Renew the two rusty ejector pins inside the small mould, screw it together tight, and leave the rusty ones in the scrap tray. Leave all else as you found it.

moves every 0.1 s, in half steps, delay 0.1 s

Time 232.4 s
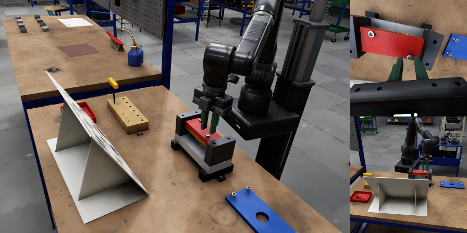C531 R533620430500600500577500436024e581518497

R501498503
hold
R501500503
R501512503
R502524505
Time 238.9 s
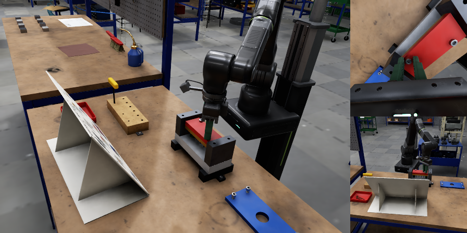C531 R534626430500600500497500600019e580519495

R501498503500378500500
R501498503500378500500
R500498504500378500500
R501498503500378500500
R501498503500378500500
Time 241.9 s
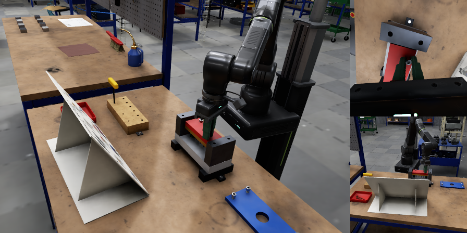C531 R534626430500600500430500429012e580519494

R500498504500622500500
R501498503500622500500
R501498503500622500500
R501498503500622500500
R501498503500622500500
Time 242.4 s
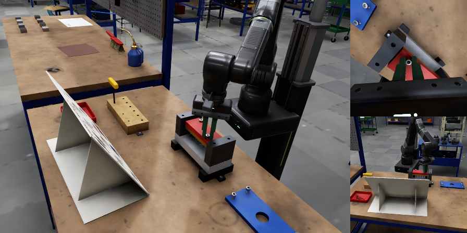C531 R533626430500600500405500532012e580519494

R503498504500622500500
R503498504500622500500
R501498503500622500500
R501498503500622500500
R501498503500622500500
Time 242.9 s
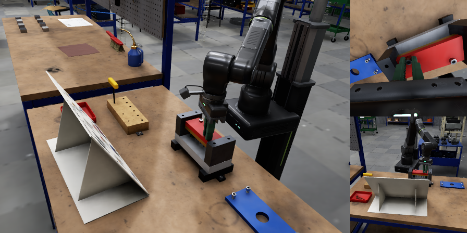C531 R533626430500600500488500599012e580519494

R501498503500622500500
R501498503500622500500
R501498503500622500500
R501498503500622500500
R501498503500624500500
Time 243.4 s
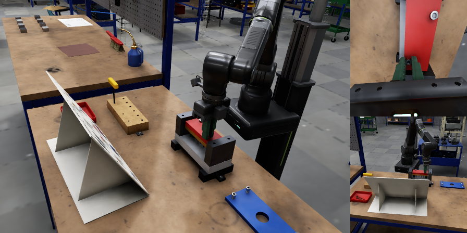C531 R533626430500600500584500554012e580519494

R501498503500614500510
R501498503499572502507
R501498503499528502500
hold
hold
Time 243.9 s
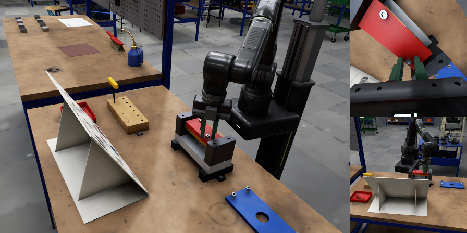C531 R534626430500600500598500479022e580519494

hold
hold
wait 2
R501498503500450500500
R501498503500400500500
R501498503500380500500
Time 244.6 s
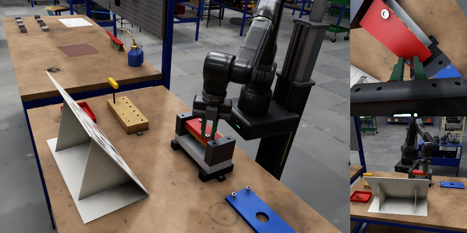C531 R534626430500600500600500493019e580519494

R501498503500378500500
R501498503500378500500
R501498503500378500500
R501498503500378500500
R501498503500378500500
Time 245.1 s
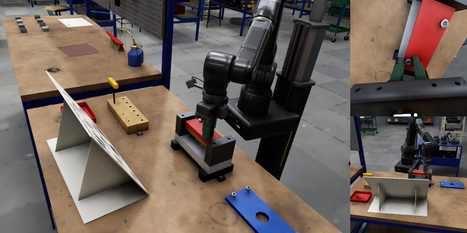C531 R534626430500600500540500591019e580519494

R501498503500378500500
R501498503500378500500
R500498504500378500500
R500498504500378500500
R501498503500378500500
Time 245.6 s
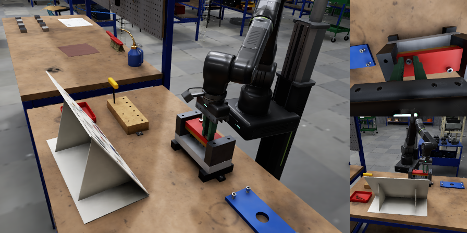C531 R534626430500600500444500583019e580519495

R501498503500376500500
R501498503500376500500
R501498503500378500500
R501498503500378500500
R501498503500378500500
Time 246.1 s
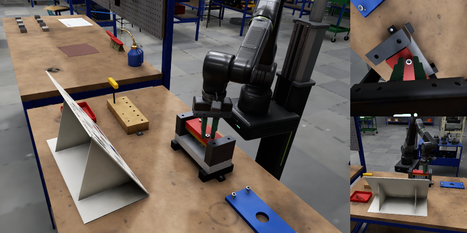C531 R534626430500600500401500485019e580519494

R501498503499378502500
R501498503499378502500
R501498503500378500500
R499498502500378500500
R499500502500378500500
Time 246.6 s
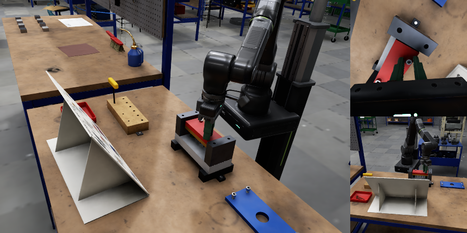C531 R534626430500600500471500404019e580519494

R501498503500378500500
R501498503500378500500
R501498503498386499489
R501498503498428499500
R500498504500472500500
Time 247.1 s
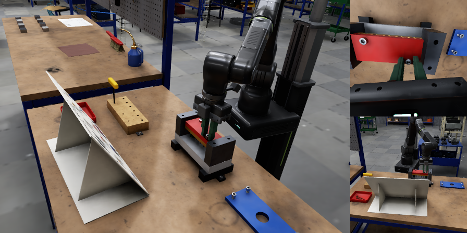C531 R534626430500600500572500430019e580519494

hold
hold
hold
R501498503500510500495
R501498503500550500500
R501498503500594500500
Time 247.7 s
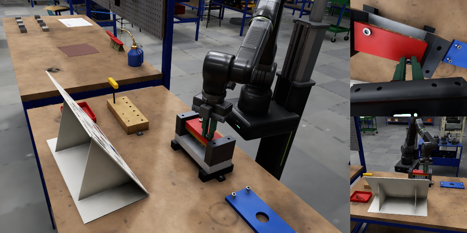C531 R534626430500600500576500435012e580519494

R501498503500618500500
R501498503500622500500
R501498503500622500500
R501498503500622500500
R501498503500622500500
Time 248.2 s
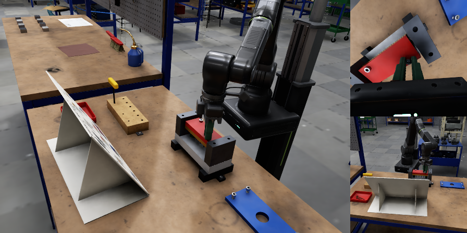C531 R534626430500600500490500401012e580519494

R501498503500622500500
R501498503500622500500
R501498503500622500500
R501498503500622500500
R501498503500622500500
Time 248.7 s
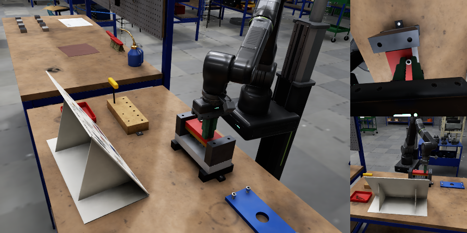C531 R534626430500600500406500466012e580519495

R501498503500622500500
R501498503500622500500
R501498503500622500500
R501498503500622500500
R501498503500624500500
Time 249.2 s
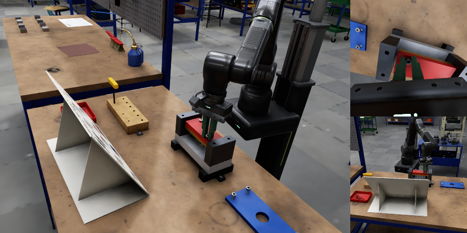C531 R533626430500600500437500577012e580519494

R501498503500624500500
R501498503500622500500
R501498503500622500500
R501498503500622500500
R501498503500622500500
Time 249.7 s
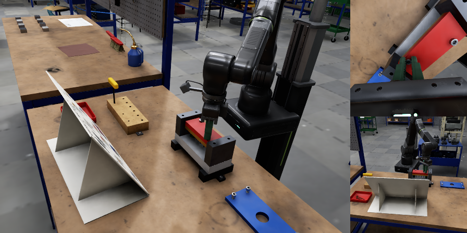C531 R533626430500600500543500590012e580519494

R501498503500622500500
R501498503500622500500
R501498503500622500500
R501498503499614502510
R501498503499572502508
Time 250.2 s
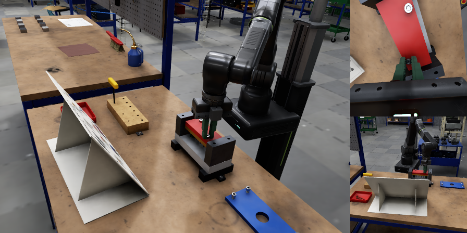C531 R534626430500600501600500501012e580519494

R501498503500528500500
hold
hold
hold
hold
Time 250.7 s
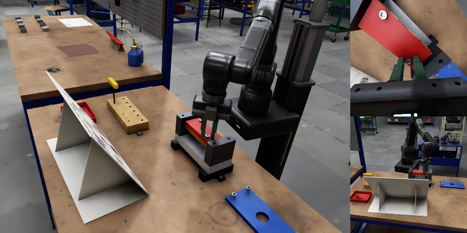C531 R534626430500600501598500480020e580519494

hold
R501478503498490499500
R499458506498478499540
R488448516499472502540
R475452528500468500540
R455468545500460500540
